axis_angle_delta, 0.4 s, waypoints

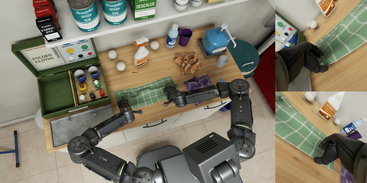R 491 -90 931, 1 0 -100, 100 1 1, 37, tips 13 15 105, 18 64 105, 3 64 105, -10 65 102, -23 66 91. L 488 186 927, 1 0 -100, -100 -1 -1, 36, tips 13 -16 105, 18 -63 105, 3 -64 105, -11 -65 102, -23 -67 92. Base. Camera 138 225 2077, 35 -11 -93, -29 -96 1

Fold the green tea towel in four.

right position: -0.1 0.0 -1.2; rotation: 0.78 0.24 0.57 0.1; gripper: 3.7; thumb: 0.0 0.0 0.0; index: 0.0 0.0 0.0; middle: 0.0 0.1 0.0; ring: 0.0 0.0 0.0
left position: 0.0 -0.1 -0.9; gripper: 3.7; thumb: 0.0 0.1 0.0; index: 0.0 0.0 0.0; middle: 0.0 0.0 0.0; ring: 0.0 0.0 0.0; little: 0.0 0.0 0.0
base: 0.0 0.0 0.0
